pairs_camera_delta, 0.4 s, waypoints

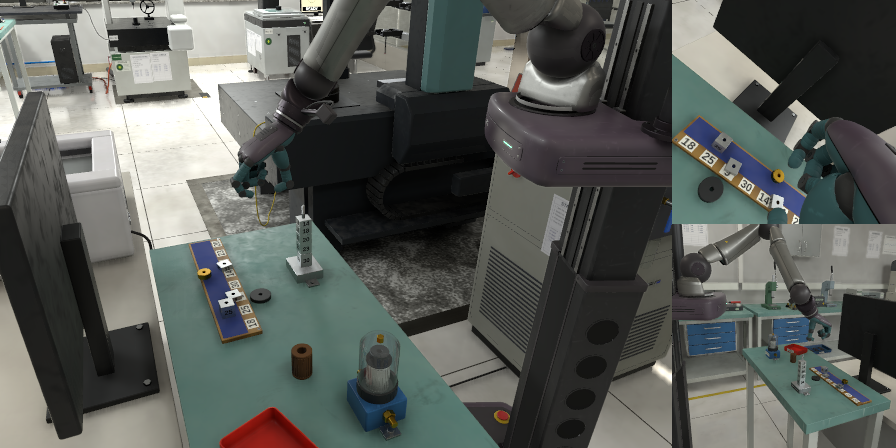R -133 -51 950, -2 89 46, -89 20 -42, 25, tips 16 20 106, 16 75 107, 6 44 74, -10 40 66, -22 39 59. Base. Camera 1455, 1 -88 -47

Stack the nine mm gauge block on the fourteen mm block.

position x=-56 y=+103 z=+5 rotation rx=+0.3 ry=-2.4 rz=-1.7 grip=-5 thumb thumb_x=+0 thumb_y=+0 thumb_z=+0 index index_x=+0 index_y=-3 index_z=+0 middle middle_x=+0 middle_y=-1 middle_z=+0 ring ring_x=+1 ring_y=+0 ring_z=+0 little little_x=+1 little_y=+0 little_z=+0 | base forward=+0 left=+0 turn_left=+0.0
